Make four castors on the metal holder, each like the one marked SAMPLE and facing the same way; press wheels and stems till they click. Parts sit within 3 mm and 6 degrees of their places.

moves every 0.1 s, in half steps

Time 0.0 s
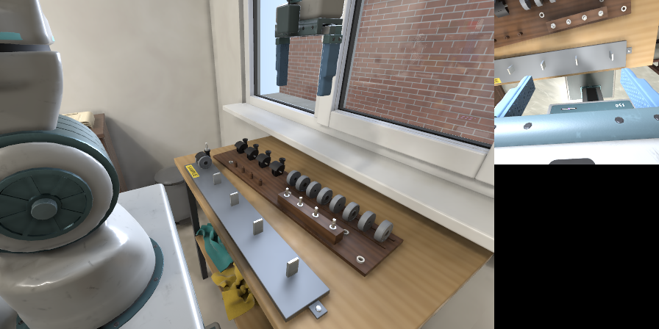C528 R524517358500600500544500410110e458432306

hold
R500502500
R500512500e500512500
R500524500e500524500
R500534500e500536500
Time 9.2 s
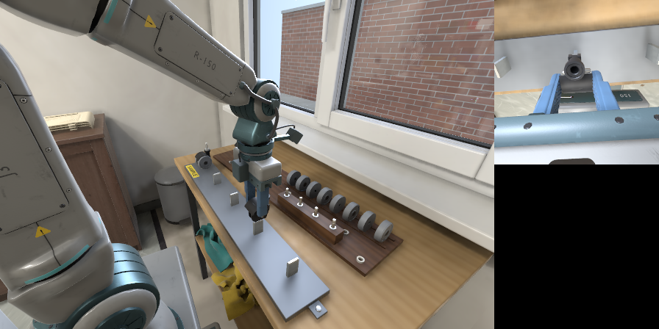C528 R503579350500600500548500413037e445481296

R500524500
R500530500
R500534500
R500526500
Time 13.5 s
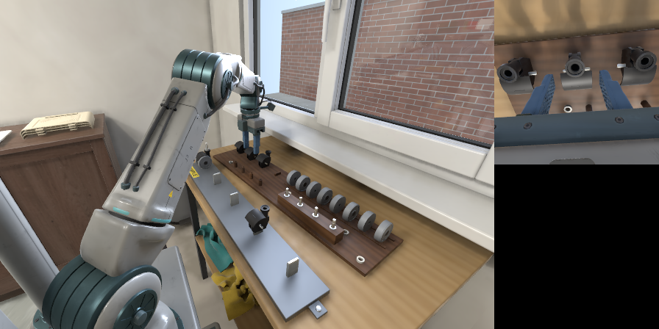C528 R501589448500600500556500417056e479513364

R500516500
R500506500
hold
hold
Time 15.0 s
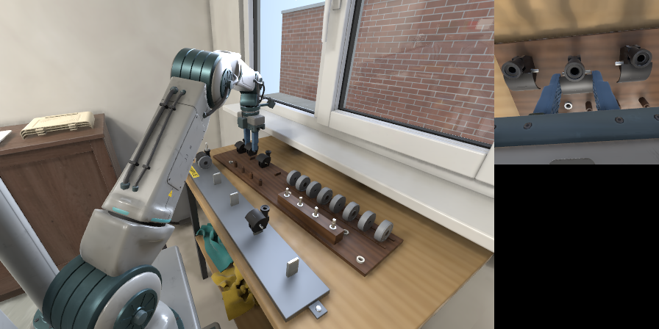C528 R501586448500600500556500417037e479512363

R459464431500504500500
R448474411500506500500
R445484406499506501500
R444490404499506501500
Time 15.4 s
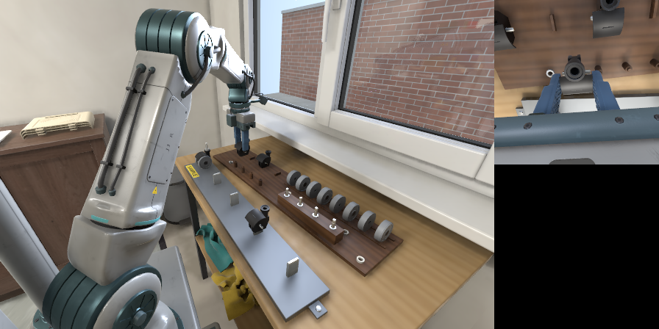C528 R492579431500600500553500415037e472498348

R444490407500506500500
R445490409500506500500
R449492416499504501500
R461494434499504501500
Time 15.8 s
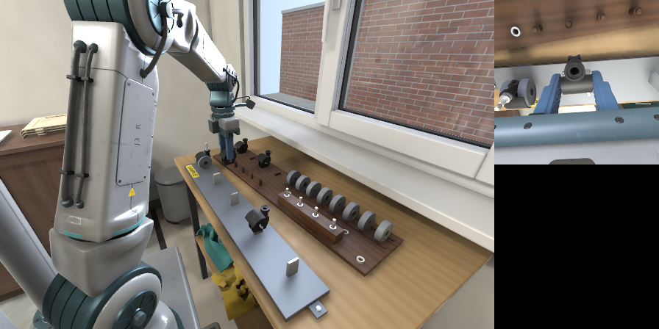C528 R480577412500600501550501413037e463487331

R475496457
R489498480
hold
R500500500
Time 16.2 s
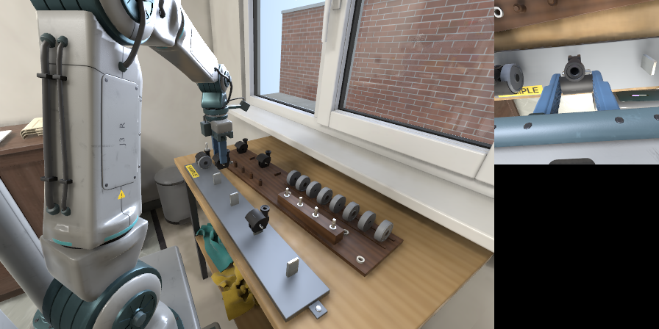C528 R477577406500600500549500413037e461485326

hold
R497500500
R492502497
R482504493
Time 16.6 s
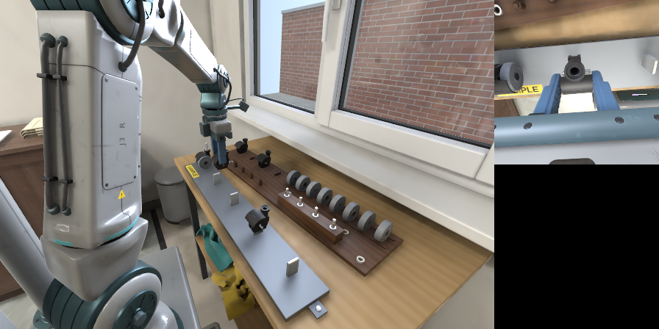C528 R476577406500600500549500413037e461485326

R479504490
R479506490
R486512494
R494516497
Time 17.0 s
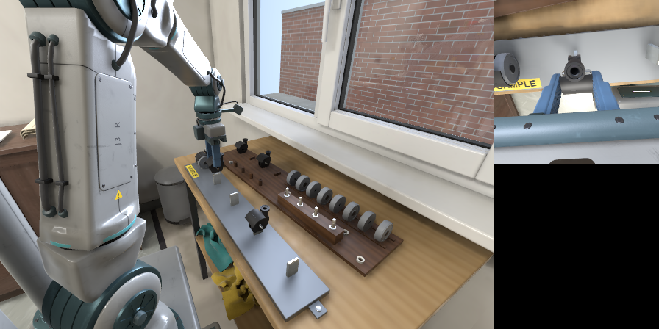C528 R472579404500600500549500413037e459485324

R500520500
R500524500500502500500
R500530500
R500534500
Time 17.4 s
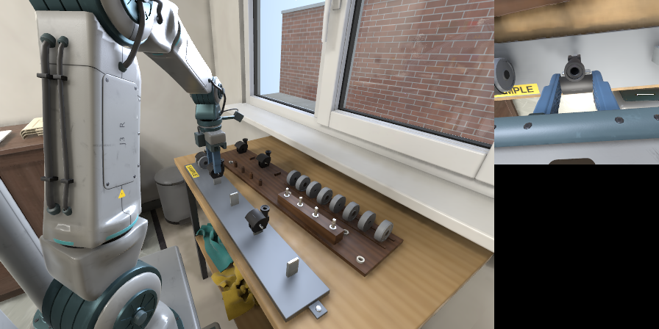C528 R473585404500600500548500412037e460485326

R500526500
R500514500500500500513
hold
hold
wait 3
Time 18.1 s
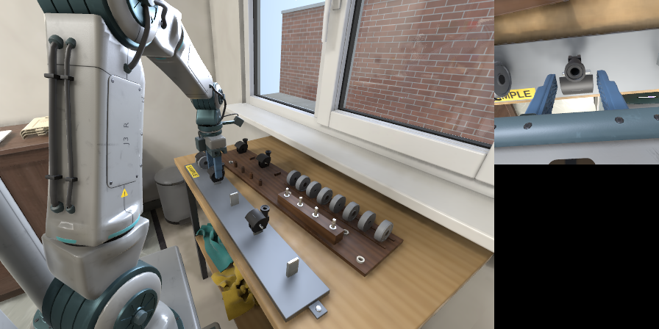C528 R473587404500600500548500412050e461486328

R500496500
R500490500
R500478500
R503466506
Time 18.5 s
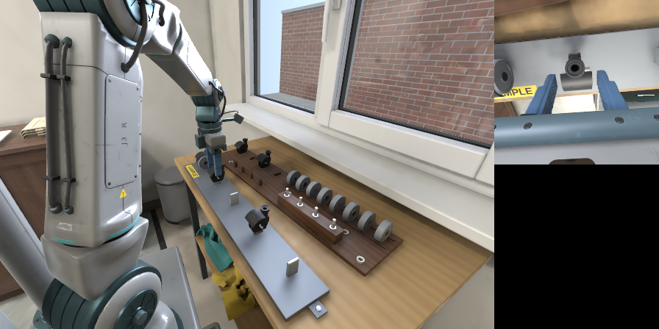C528 R473584404500600500548500412050e460486327

R512452536500498500500
R523446570500496500506
R531460595500494500500
R535480605500494500500
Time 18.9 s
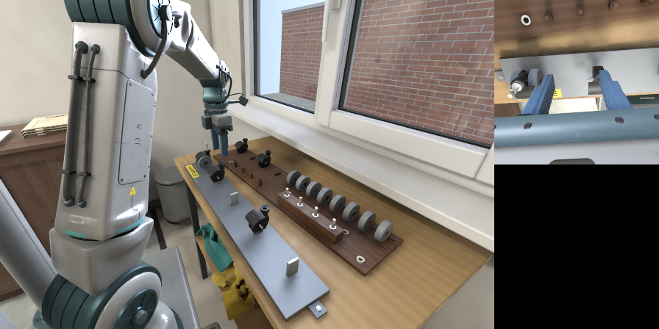C528 R476575416500600500550500414056e463489334

R538498611500496500500
R538508611501496499500
R536512609501494499500
R535512611
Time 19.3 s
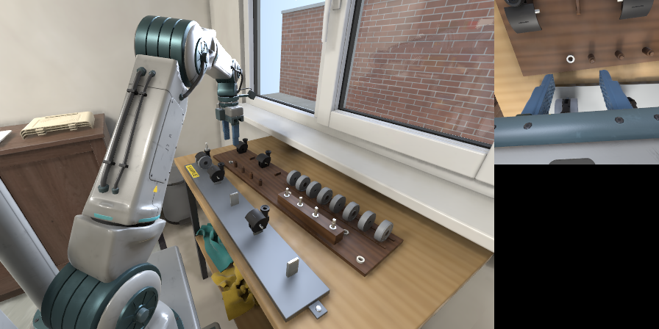C528 R484576442500600499554499416056e470501354

R535512611500496500500
R534510604501496501500
R527508580503496500500
R518506553
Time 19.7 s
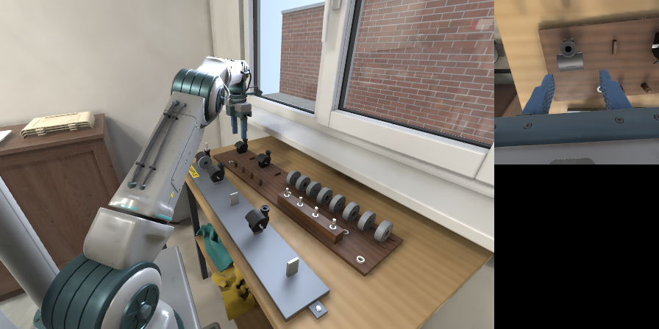C528 R490578461500600500556500417056e474522374

R508502526501498499500
hold
hold
hold
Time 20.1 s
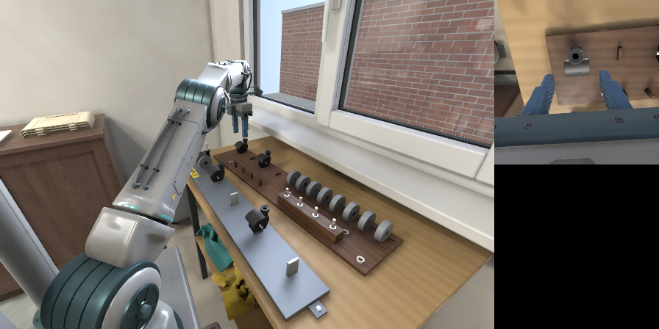C528 R491578464500600500556500417056e474528378

R500526500
R500550497
R500556497
R499542499
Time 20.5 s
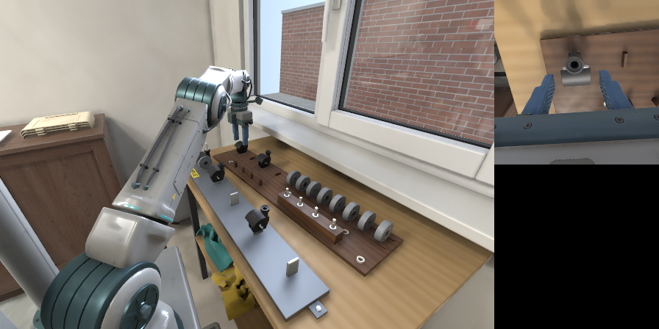C528 R491586463500600500556500417056e474527377

R500528500
R500518500
hold
hold
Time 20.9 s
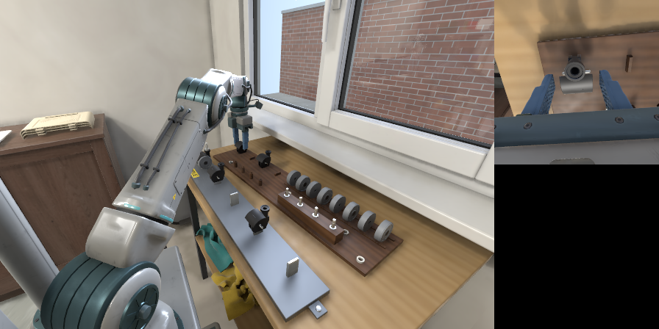C528 R491590463500600500556500417056e475527377

hold
R500500500500500500468
hold
hold
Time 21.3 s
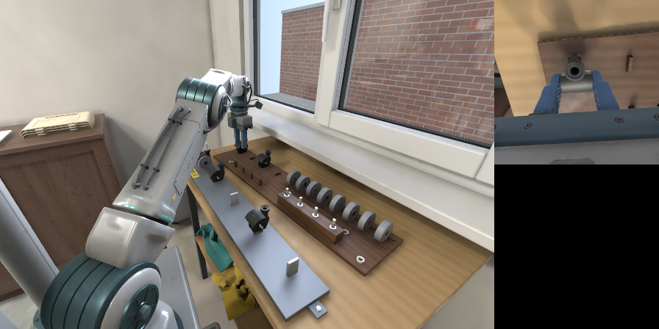C528 R491590463500600500556500417037e475527377

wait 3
R499492499
R499482499
R500466500
R502454493
